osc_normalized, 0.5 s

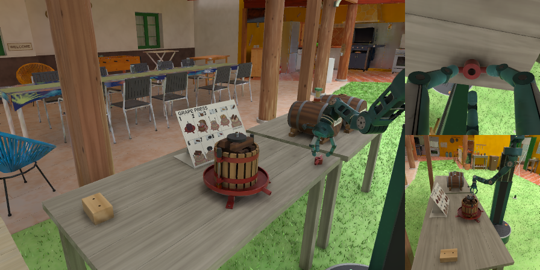R -29 -440 61, 0 0 -100, -100 2 0, 56, tips 0 -36 153, 31 18 152, -31 18 152. Base. Camera 1059 446 619, -41 -85 -34, -90 44 -1

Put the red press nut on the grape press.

[0.003, 0.004, -0.107, 0.000, 0.000, 0.000, 0.24, 0.000, 0.000, 0.000, 0.000, 0.000, 0.000, 0.000, 0.000, 0.000, 0.000, 0.000, 0.000]
